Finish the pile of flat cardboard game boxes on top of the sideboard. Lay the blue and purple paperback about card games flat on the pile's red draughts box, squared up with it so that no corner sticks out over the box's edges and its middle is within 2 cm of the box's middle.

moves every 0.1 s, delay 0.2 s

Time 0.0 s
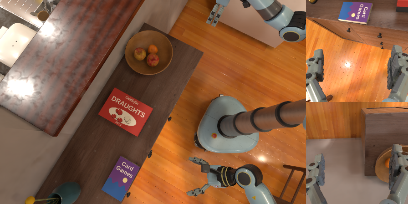C579 R572707397500600501451501413104e637677360 L533706216431571488521536591104e605641154

hold
R502500499500500501500 L494501499501501501500
R505500497501500502500 L483503498504503502500
R511500494502500503500 L469507494507506504500
R516500490503500505500 L457510490510508506500
R521500488504500506500 L450510488512510507500
R523500487504500507500 L448507488513511507500
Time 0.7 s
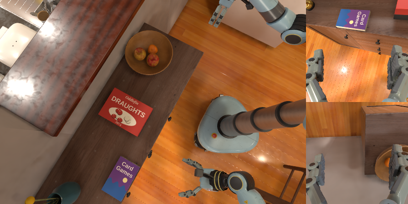C579 R575707395496600503451501413104e640679358 L524708214427568497525531592104e597632152

R524500487504500507500 L448502488514512506500
R524500487504500507500 L449496487514513504500
R522500488503500506500 L450490487512512502500
R519500489503500505500 L450485487510511501500
R514500493502500504500 L456483489508508500500
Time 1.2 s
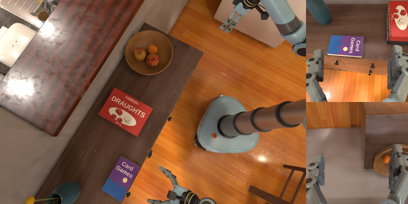C579 R588707388482598511451501413104e660689347 L493709207424557531544510589104e584622154

R509500496501500502500 L464486491505505498500
R505500498 L468487494504503497500
R502500499500500501500 L464486497502501496500
R501500499 L457482500501500495500
L452480503500499494500
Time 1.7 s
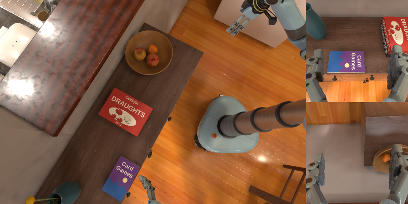C579 R593707385478597513451501413104e666690344 L475702202430556544553500585104e585633157

L451480507499497492500
L451479511497496491500
L453476513495495491500
L456473516495495490500
L460473516495494490500
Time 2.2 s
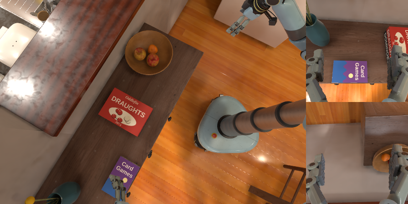C579 R593707385477596514451501413104e667691344 L450692205437566541550494586104e569650178

L467475516495495492500
L477481513496496495500
L487488508497497498500
L494494502
hold
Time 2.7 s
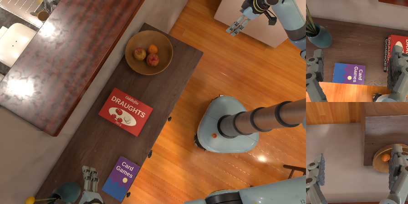C579 R593707386477596513451501413104e667691344 L433680213446578532542492590104e544636206

hold
hold
R500501501 L500500500
R501503500 L501502500
R501506500e499507499 L501506500e500506500
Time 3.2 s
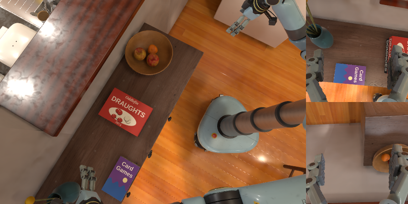C579 R593707385477596513451501413104e667691344 L432680213445578531541494591104e543633208

R501510500e498512499 L500510500e499511500
R500513500e498516500 L500514500e499515500
R500516500500500500500e498518499 L500516500e500517500
R500520500e499520499 L501520500e500520500
R501524500e501521499 L501523500e500521501
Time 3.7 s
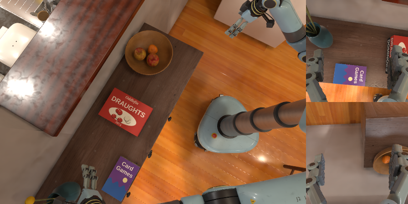C579 R593712385477596513451501413104e667695344 L432685213445578531541494591104e543638208

R501525500e502521498 L500525500e499520501
R500524500e501521499 L500523500e499520501
R500521500e499521499 L501520500e500521500
R500519500e499521500 L501519500e500521500
R501519500e499521500 L501520499e500520500
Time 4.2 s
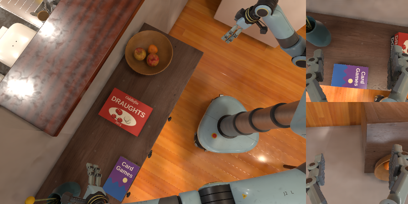C579 R593725385478597513451501413104e667706343 L432697213445578531542494591104e542648208

R500521500e500521500 L500521500e499520500
R500520500e499521500 L500520500e500521500
R500520500e499521500 L500520500e500521500
R501520500e499521500 L501520500e500521499
R501520500e500521500 L501519500e500521499
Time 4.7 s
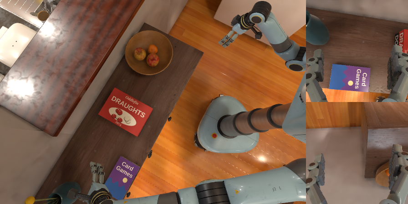C579 R593736385478597513451501413104e667717343 L432708213445578531541494591104e543660208

R501519500e499521500 L501519500e500521499
R500521500e499521500 L501521500e500521500
R500521500e500521499 L500521500e500521500
R500520500e499521500 L500520500e500521500
R501519500e499521500 L501519500e500522499
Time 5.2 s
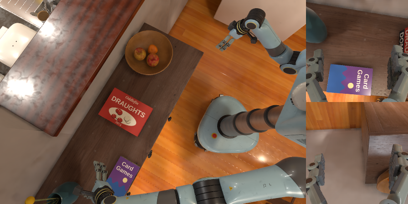C579 R593747385478597513451501413104e667727343 L432720213445578531541494591104e543671208

R501519500e499521500 L501520500e500522499
R501520500e499521500 L501520500e500522499
R500520500e499521500 L500519500e500522499
R500521500e499521500 L501521500e500522500
R500521500e499521500 L501521500500500499500e500522500
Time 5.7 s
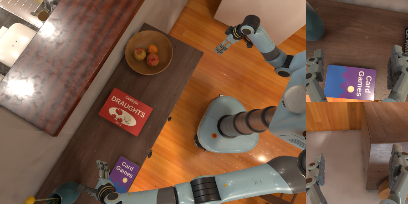C579 R593758385478597513451501413104e667738343 L432730213445578531541494591104e543683207

R501521500e499522500 L501521500e500523499
R501521500e499522500 L500521500e500524499
R501522500e499522500 L500522500e500525499
R500521500e499522500 L500520500e501525498
R500522500e499522500 L500521500e501525498
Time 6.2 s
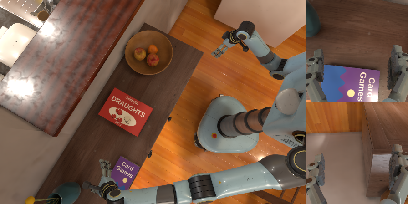C579 R593769385478597513451501413104e667750343 L433742213446578531541493591104e543695207

R500522500e499522500 L500522500e501525498
R501522500e499522500 L500522500e501526498
R501521500e499522500 L500521500e501526497
R501521500e499522500 L501521500e501526497
R500521500e499522500 L501521500e501526497
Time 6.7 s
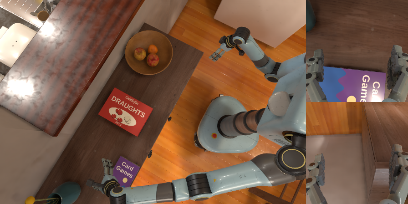C579 R593781385478597514451501413104e667762343 L432753213445578530541493591104e543709206

R500520500e498522500 L500519500e501525497
R500518500e497522501 L500517500e500525497
R500514500e496520502 L500513500e500522496
R500510500e497514501 L500510500e500516497
R500506500e499507500 L500505500e501509498
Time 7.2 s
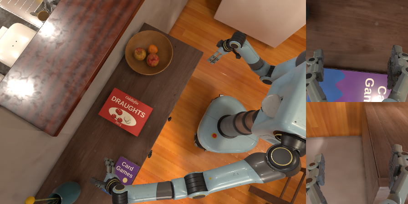C579 R593791385478597513451501413104e667774344 L433764213446578530541493591104e543722205

hold
hold
hold
hold
hold
L502507500
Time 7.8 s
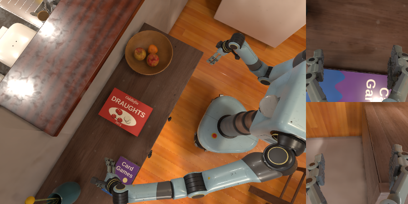C579 R593793385477596513451501413104e666778344 L432766213445578531541493591104e543727204

L503513499501500501500
L503516499
L503516499
L503517500
L503517499
L505512497
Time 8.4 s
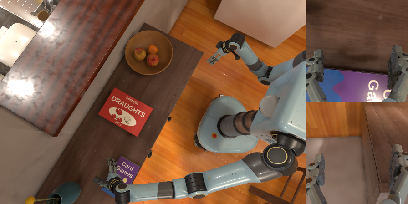C579 R593794385477596513451501413104e666778344 L434772213445577531541493591104e544729203

L509506495
L515501491500499500500
L521500487
L524500486
L524500487
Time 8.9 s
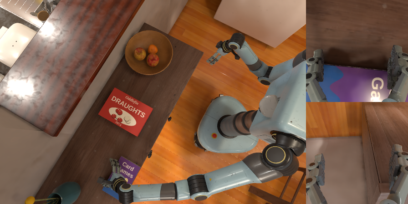C579 R593794385477597513451501413104e666778344 L437777211444577531541493591104e549734199

L515501492
L506501497
hold
hold
L501489500
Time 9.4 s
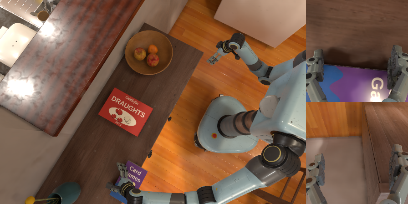C579 R593794385477596513451501413104e666778344 L446777206444577531540493591104e558736187

L500479500
L500479504504499503500
L501488509510497506500
L502493511514496508500
L503493512516495509460
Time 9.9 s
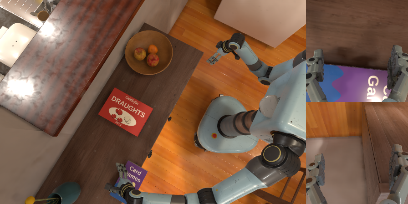C579 R593794385477596513451501413104e666778344 L446771206443576532540491591104e558734185

L505493512516494509460
L506494512517494509460
L507493512517494508460
L508493511516494508471
L510492512516494508500
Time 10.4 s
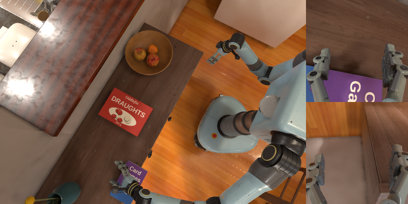C579 R593794385477597513451501413104e666778344 L448768213429555544534472590081e567733175

L511492512517493509500
L512491512516493508500
L514491512516493508500
L515491512516492507500
L516492511516491507500
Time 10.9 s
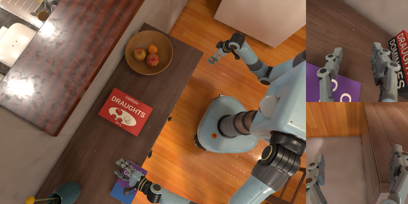C579 R593794385477597513451501413104e666778344 L453763219417530547529451582052e575732168

L517492511515490506500
L519494510515490506500
L521495507515489505500
L522496506515489505500
L522498504514488504500
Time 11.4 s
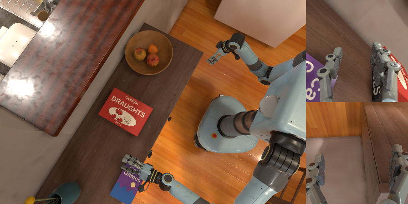C579 R593794385477596513451501413104e666778344 L462760224407507537522432570052e583735166

L522500502514487503500
L523501501514487503500
L523502500514487503500
L522504498514487502500
L521506497514487501500
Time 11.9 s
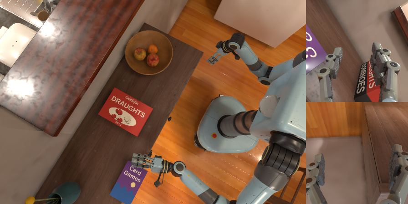C579 R593794385477597513451501413104e666778344 L474759225401494514513417554052e593746170

L520509496514487501500
L520511495513486501500
L518513494513486501500
L517515493513486501500
L515518491513486501500
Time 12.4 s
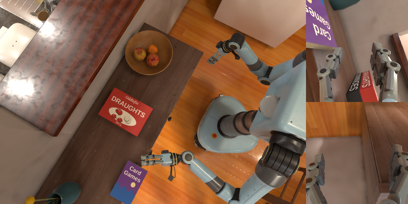C579 R593794385477596513451501413104e666778344 L485763223401491488504406533052e604760181

L513520490513486500500
L509521487513486500500
L506521485512486501500
L503517487509489501500
L502511490506492500500
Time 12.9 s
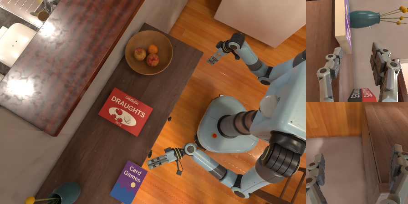C579 R593794385477596513451501413104e666778344 L493773218408496461500400510052e611770195

L500504494
L500501498
hold
hold
L494500497
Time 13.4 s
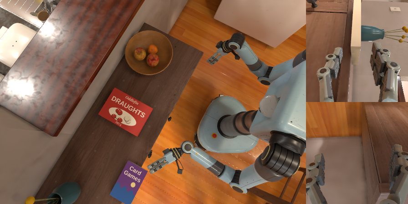C579 R593794385477596513451501413104e666778344 L493778214413500450500400500052e610772199

L488500493
R500499500 L482500490
L480500489500500500488
L483500490
L488500492
L494499496
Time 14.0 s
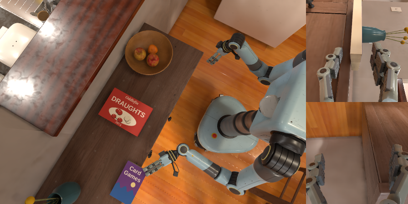C579 R593793385477596513451501413104e666778344 L487779210413500450500400500052e604770197

hold
hold
L500500500500500500460
L500500500
hold
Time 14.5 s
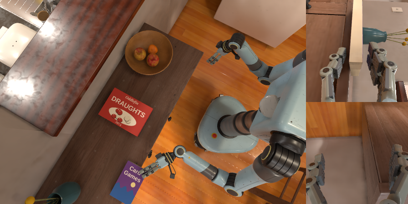C579 R593793385477596513451501413104e666778344 L483779208413500450500400500040e601769196

hold
hold
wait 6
L501499501
hold
hold
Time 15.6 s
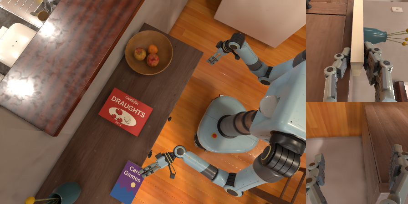C579 R593793385477596513451501413104e666778344 L483779208413500450500400500021e601769196

L500499500
L500498500
L500495500
L500490500
L500482502500504501500
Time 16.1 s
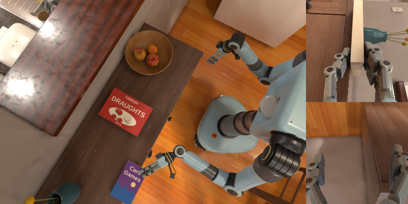C579 R593793385477596513451501413104e666778344 L483778208413500450500400500021e601769197

L499476506500509502500
L495474511500514501500
L490474515500517500500
L487476518501518499500
L486480520501518499500
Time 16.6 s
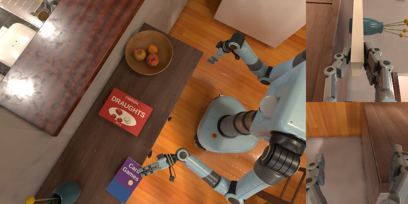C579 R593793385477596513451501413104e666778344 L482768212407501464499400499022e600764187

L485481523501518499500
L485481524501518500500
L486480526501518501500
L489480527501518501500
L492480529501518502500
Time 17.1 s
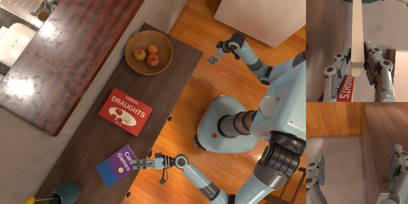C579 R593793385477596513451501413104e666778344 L473757225400504500496400497022e591748173

L494480530500518502500
L498483530500518502500
L501485530500519502500
L504489530499519501500
L507492529499518500500
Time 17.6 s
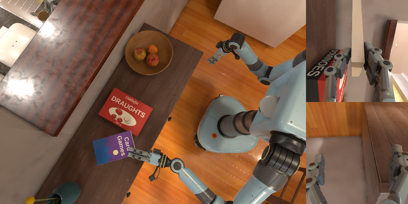C579 R593793385477596513451501413104e666778344 L470749239405503530497400498022e585741169

L510495526499517500500
L511496524499518500500
L512498522500518500500
L514500520500518499500
L515502517501518500500
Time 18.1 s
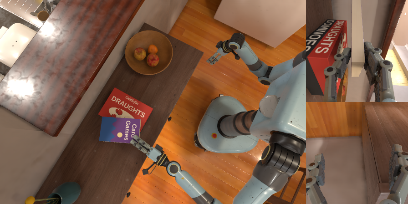C579 R593793385477596513451501413104e666778344 L475746253421505561496400502022e582736167

L516502514502518501500
L516504510503516503500
L515509508503514503500
L512511505503511503500
L508510504502507503500
